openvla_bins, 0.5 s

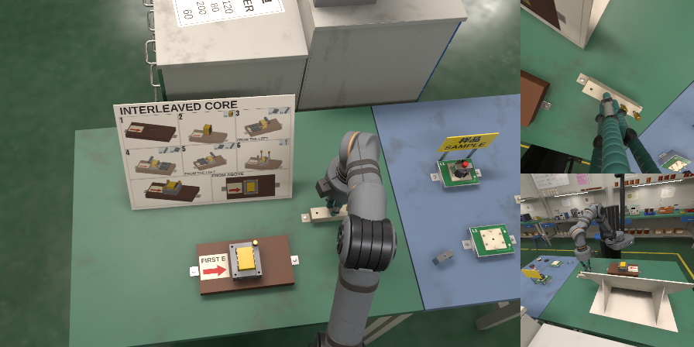R 188 87 1346, -5 45 89, 13 -88 45, 10. Base. Camera 2088, 5 -45 -89

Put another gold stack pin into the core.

128 125 123 128 128 128 1 128 128 128
